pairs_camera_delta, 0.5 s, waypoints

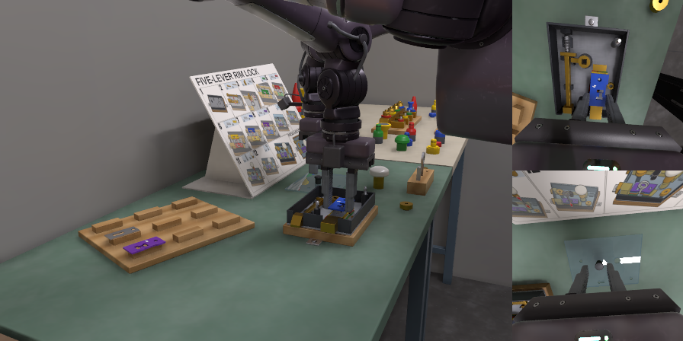R 143 -10 1135, 2 96 28, 46 -26 85, 34. L 148 59 864, 2 96 28, 88 11 -46, 29. Base. Camera 1208, -2 -96 -28

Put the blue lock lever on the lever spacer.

R: position x=-1 y=+0 z=+0 | L: position x=+0 y=+11 z=+3 rotation rx=-0.2 ry=+0.2 rz=+0.4 grip=-29 | base forward=+0 left=+0 turn_left=+0.0
